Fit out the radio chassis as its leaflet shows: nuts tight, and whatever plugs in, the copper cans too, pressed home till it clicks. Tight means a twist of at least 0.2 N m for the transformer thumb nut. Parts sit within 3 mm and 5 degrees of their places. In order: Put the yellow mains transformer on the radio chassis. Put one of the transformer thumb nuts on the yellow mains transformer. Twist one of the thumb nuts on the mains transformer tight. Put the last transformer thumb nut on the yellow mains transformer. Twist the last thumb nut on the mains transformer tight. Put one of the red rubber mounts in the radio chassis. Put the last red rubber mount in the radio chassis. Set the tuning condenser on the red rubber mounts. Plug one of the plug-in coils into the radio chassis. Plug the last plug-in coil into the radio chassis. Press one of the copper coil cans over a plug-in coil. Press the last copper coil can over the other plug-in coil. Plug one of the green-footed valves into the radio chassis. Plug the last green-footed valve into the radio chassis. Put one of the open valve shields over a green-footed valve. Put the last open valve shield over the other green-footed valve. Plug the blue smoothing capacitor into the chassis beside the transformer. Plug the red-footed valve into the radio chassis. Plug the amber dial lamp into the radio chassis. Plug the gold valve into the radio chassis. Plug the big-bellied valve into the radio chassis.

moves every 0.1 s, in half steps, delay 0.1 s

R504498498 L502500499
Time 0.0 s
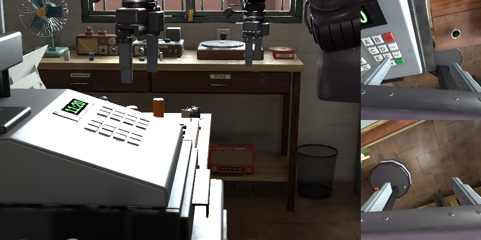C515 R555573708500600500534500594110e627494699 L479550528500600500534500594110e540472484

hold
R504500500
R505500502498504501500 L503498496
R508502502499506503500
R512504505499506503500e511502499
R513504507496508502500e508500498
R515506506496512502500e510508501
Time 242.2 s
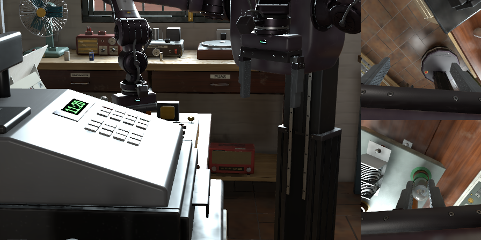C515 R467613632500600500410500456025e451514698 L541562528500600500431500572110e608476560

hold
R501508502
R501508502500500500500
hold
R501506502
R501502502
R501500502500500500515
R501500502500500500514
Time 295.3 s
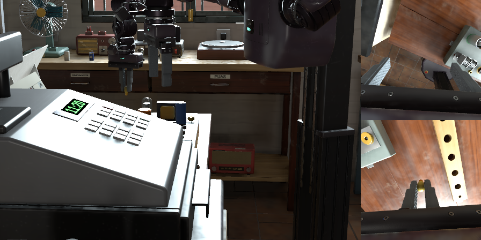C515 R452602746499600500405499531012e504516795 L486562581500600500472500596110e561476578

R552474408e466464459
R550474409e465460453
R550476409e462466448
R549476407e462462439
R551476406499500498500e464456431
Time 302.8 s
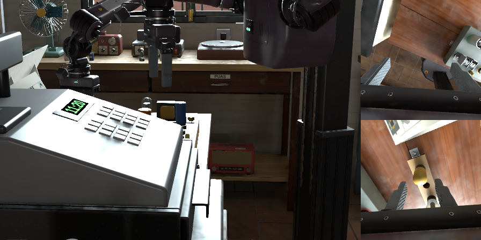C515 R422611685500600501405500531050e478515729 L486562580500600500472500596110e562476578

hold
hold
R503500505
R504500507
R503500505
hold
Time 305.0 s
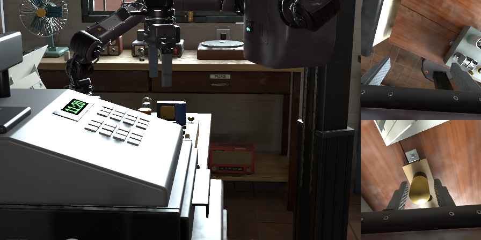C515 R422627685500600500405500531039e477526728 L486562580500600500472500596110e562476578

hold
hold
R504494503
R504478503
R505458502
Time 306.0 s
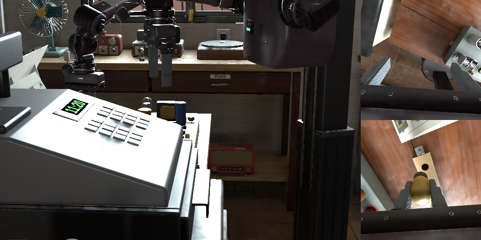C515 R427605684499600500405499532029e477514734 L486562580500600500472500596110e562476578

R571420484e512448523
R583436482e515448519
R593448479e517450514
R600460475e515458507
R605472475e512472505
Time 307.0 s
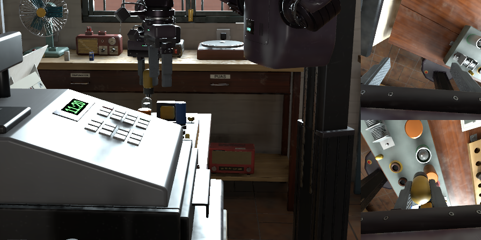C515 R477583672499600500405499532029e485490743 L486562580500600500472500596110e561476578

R591542480e489522463
R566562487e486532462
R539570492499500498500e484538467
R520562498
R508546502
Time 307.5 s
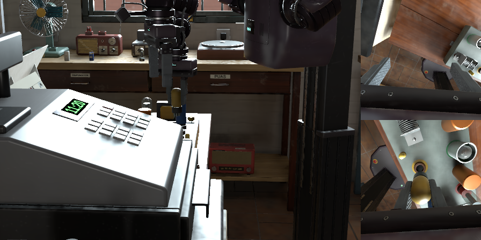C515 R495597667500600500405500532029e482496734 L486562580500600500472500596110e561476578

R504522503
hold
R502498504
hold
hold
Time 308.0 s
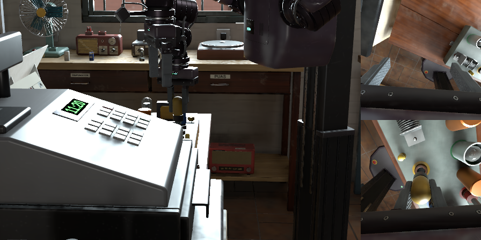C515 R496602667500600500405500532029e481500732 L487562580500600500472500596110e561476578

hold
hold
R499498503
hold
R501498502
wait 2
R501502502
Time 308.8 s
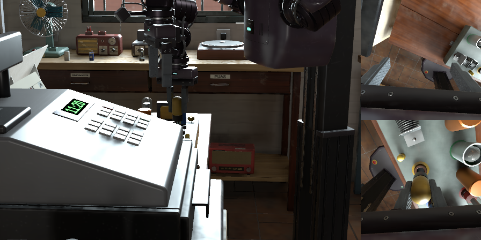C515 R495602667500600500405500532029e481500732 L486562580500600500472500596110e561476578

R502506504
R502510504
R502510504
R502508504
R502508504
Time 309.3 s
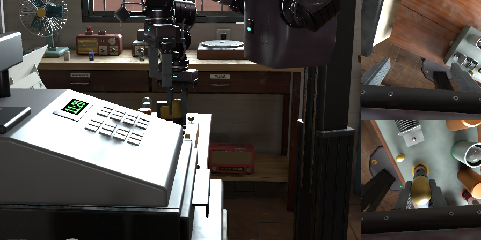C515 R496604667500600500405500532029e480501732 L486562580500600500472500596110e561476578

R502510504
R502510504
R502510504
R502510504
R502510504
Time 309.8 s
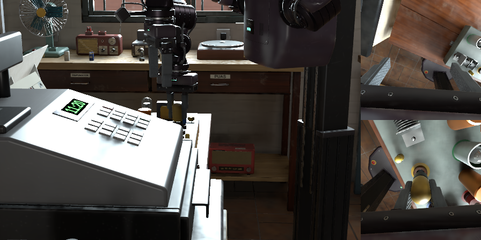C515 R496607667500600500405500532029e480503731 L486562580500600500472500596110e561476578

R502508504
R502508504
R502508504
R501508502
R503508501
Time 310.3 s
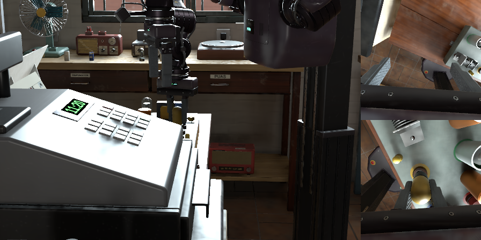C515 R496610667500600500405500532029e479505731 L486562580500600500472500596110e561476578

R504508503
R502508504
R500508504
R500510504e501502493
R500512504
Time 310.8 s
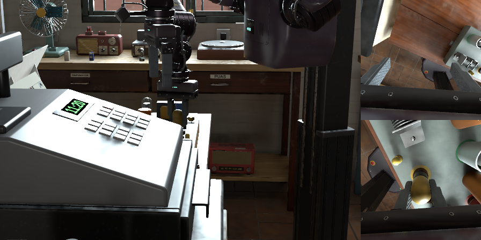C515 R496612667500600500405500531029e479506730 L487562580500600500472500596110e561476578

R500512504
R500514504
hold
hold
hold
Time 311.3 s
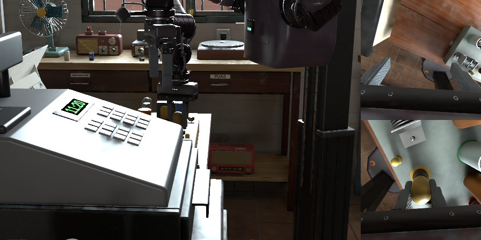C515 R496613667500600500405500531029e479506729 L487562580500600500472500596110e561476578

R500502504
R500500504500500500515
R500500504500500500513
hold
hold
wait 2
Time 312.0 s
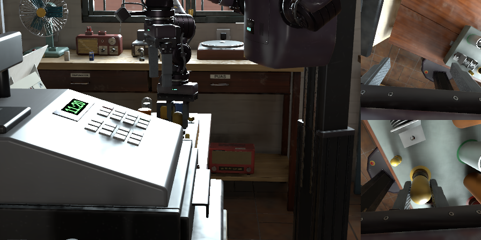C515 R496613667500600500405500531040e479506730 L486562580500600500472500596110e561476578

R501494502
R503474501
R501452502500500500520
R495434507
R484426516e514456529
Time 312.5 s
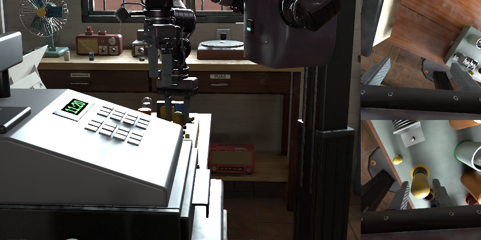C515 R495608667500600500405500531042e480503731 L486562580500600500472500596110e561476578

R454440532
R430462547
R416482555
R411496558
R411506558e505502538
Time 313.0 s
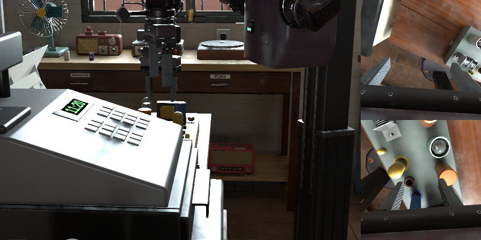C515 R481595676500600500405500531062e482496745 L487562580500600500472500596110e561476578

R415508558e505502529
R414508556e502506524
R414508556e501508518
R413508557e498514513
R411508558e492528511
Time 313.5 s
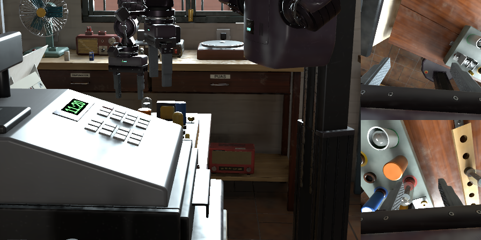C515 R456597692501600500405501531062e483497755 L486562580500600500472500596110e561476578

R414510556
R416512555
R421512552e489532492
R430512547
R451520536
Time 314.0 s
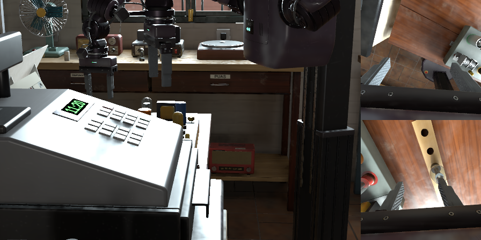C515 R431600706501600500405501531062e482504756 L486562581500600500472500596110e561476578

R472522520
R490514508
R499502503
R503498501
hold
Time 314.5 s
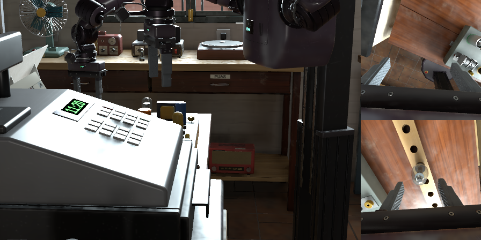C515 R423604712501600500405501531062e480508754 L486562581500600500472500596110e562476578

hold
hold
R504498500
R506498499
hold
hold
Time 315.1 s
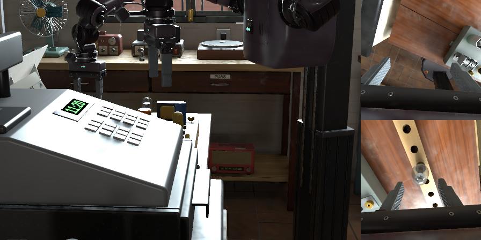C515 R424604711501600500405501531062e480508754 L486562581500600500472500596110e562476578

hold
R504518503
R504538503e493538499
R504552503501500502500e492546498
R504560503e491540484
R503556501e492534481
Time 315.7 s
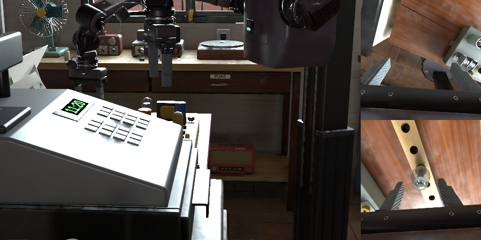C515 R424611712500600500405500531062e479513754 L486562581500600500472500596110e561476578

R503548501e493526483
R503534501
R505520502
R504508503
hold
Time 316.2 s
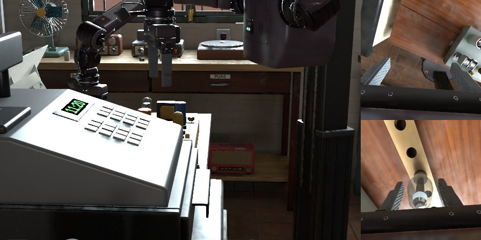C515 R424623711500600500405500531062e478519752 L486562581500600500472500596110e562476578

hold
R503498501500500500467
hold
hold
hold
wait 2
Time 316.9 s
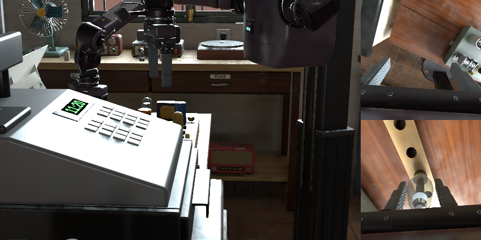C515 R424623712500600500405500531044e478520752 L486562581500600500472500596110e561476578

R503496501
R503480501
R503458501
R506434499
R511418496
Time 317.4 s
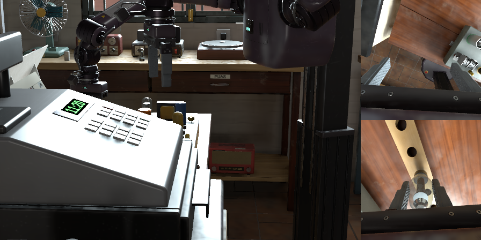C515 R424619712500600500405500531040e478517753 L486562581500600500472500596110e561476578

R523406492
R533402489e514450513
R545406482e517450514
R558412477499500498500e517456514
R571424471e519452510
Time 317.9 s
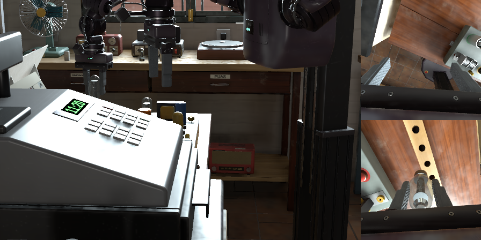C515 R431594709499600500405499531040e482504760 L486562581500600500472500596110e562476578

R579436466e522446502
R589450463e521452500
R595462462e515466499
R597472461e515466494
R599480460e512470489
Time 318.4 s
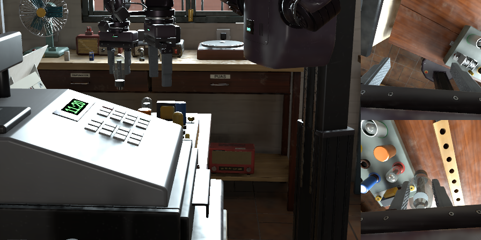C515 R453578699499600500405499531040e489491763 L486562581500600500472500596110e561476578

R600486459e506482485
R600492459e498492480
R599506460e492498473
R597522461e484504463
R586546465e478514455
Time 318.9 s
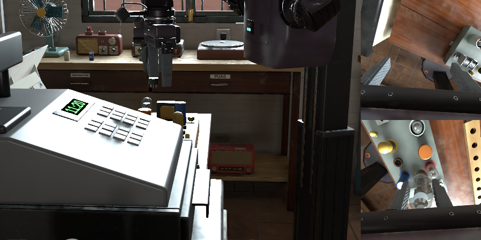C515 R480576688499600500405499532040e490486760 L486562581500600500472500596110e561476578

R569566471
R547576481
R527574492
R513562500500502500500
R505544502
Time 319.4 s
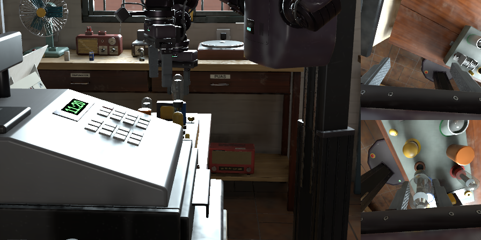C515 R496594681500600500405500531040e484493748 L486562580500600500472500596110e561476578

R502524504
hold
hold
hold
hold
hold
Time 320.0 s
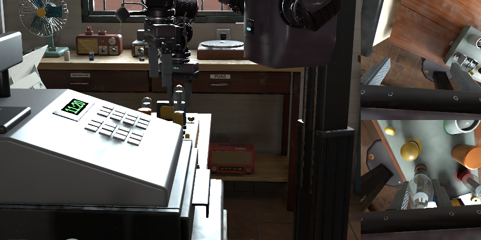C515 R497600681500600500405500532040e482497746 L486562580500600500472500596110e561476578

R501498502
hold
R501498502
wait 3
R502504504
R502508504
R502510504
R502510504
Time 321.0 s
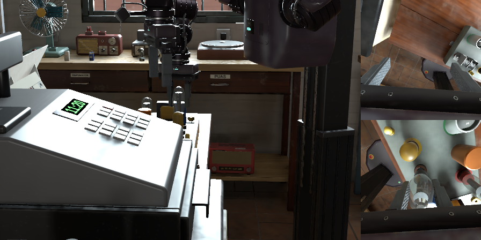C515 R496601682500600500405500532040e482498746 L486562580500600500472500596110e561476578

R502510504
R502510504
R502508504
R502508504
R501510502
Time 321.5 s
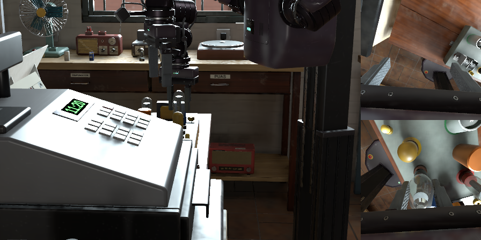C515 R496604682500600500405500532040e481500745 L486562580500600500472500596110e561476578

R503510501
R504508503
R502508504
R502508504
R501508502
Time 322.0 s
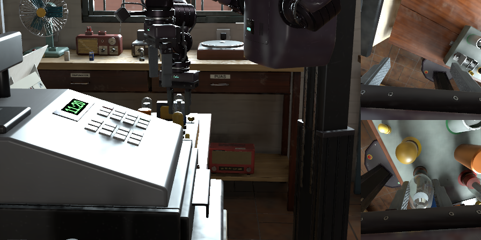C515 R496607682500600500405500532040e480501744 L486562580500600500472500596110e561476578

R501508502
R499508503
R499510503
R499512503
R499514503
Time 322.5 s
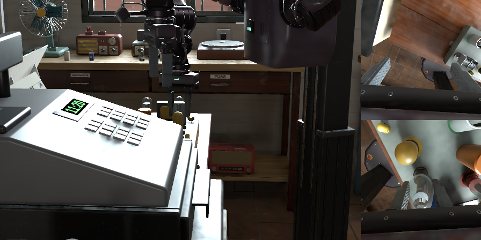C515 R497609682500600500405500532040e480503744 L487562580500600500472500596110e561476578

R499516503
hold
hold
R499504503
R499502503500500500514
R499500503
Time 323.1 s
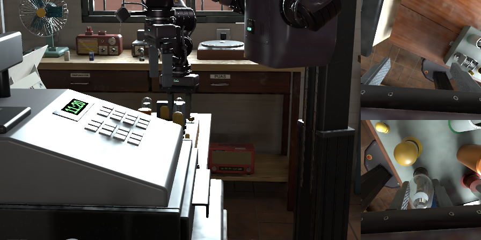C515 R497610682500600500405500532040e480504744 L487562580500600500472500596110e561476578

hold
hold
hold
hold
R503496501
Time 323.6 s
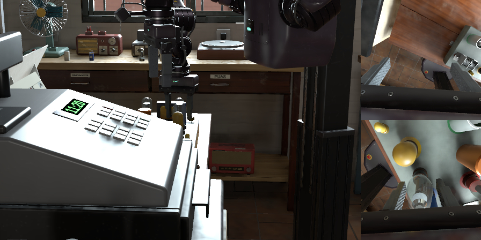C515 R496610682500600500405500532054e480504744 L486562580500600500472500596110e561476578

R503478501
R501456502498500501536
R502438504
R504424503
R503412501e522452520
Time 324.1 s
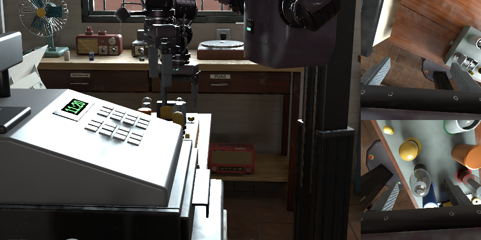C515 R497599682500600499405500532089e481499747 L486562580500600500472500596110e561476578

R501406502e528448521
R501408502
R503416501e529454516
R503430501e533450510
R501448502e524464507
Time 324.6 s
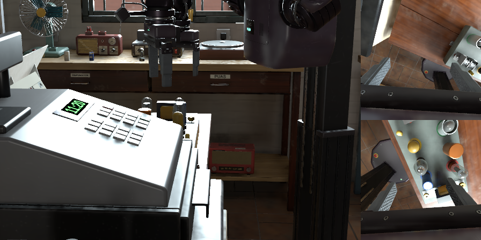C515 R497575682499600499405499532090e489486753 L486562580500600500472500596110e561476578

R502474504e511484503
R502492504
hold
hold
R503500501500498500500
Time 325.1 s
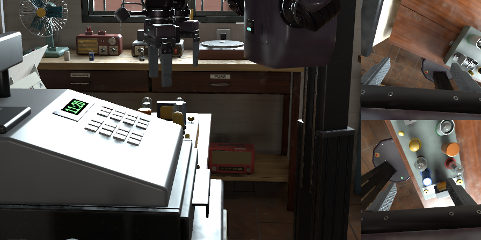C515 R496570682500600500405500532090e492481755 L486562580500600500472500596110e561476578

hold
hold
hold
hold
hold
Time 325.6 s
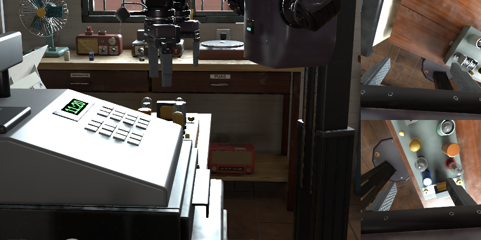C515 R497570682500600500405500531090e492481755 L486562580500600500472500596110e561476578

hold
hold
hold
hold
hold
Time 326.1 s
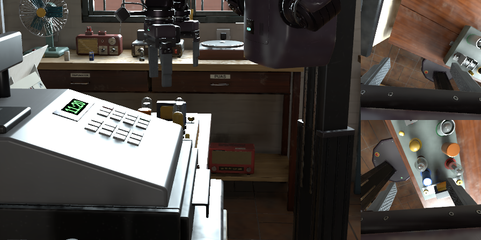C515 R497570682500600500405500532090e492481755 L486562580500600500472500596110e561476578

done
